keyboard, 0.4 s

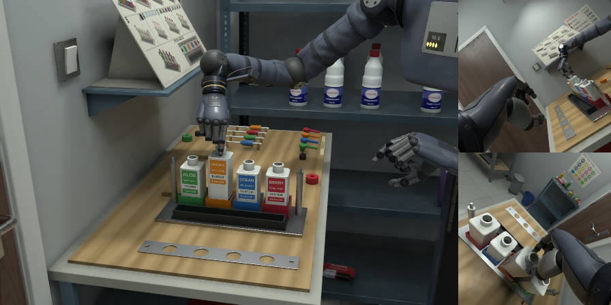R -25 428 1164, 0 100 0, 1 0 -100, 12, tips 15 27 124, 15 64 125, 6 45 62, -10 43 56, -22 42 51. L 300 369 873, -71 64 29, 60 77 -24, 24, tips 15 -20 124, 15 -74 126, 7 -43 74, -10 -40 66, -22 -39 60. Base. Camera 610, 0 35 94, 100 1 0

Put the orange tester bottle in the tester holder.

R> a1 f27 s1 i1 x12 L> x1
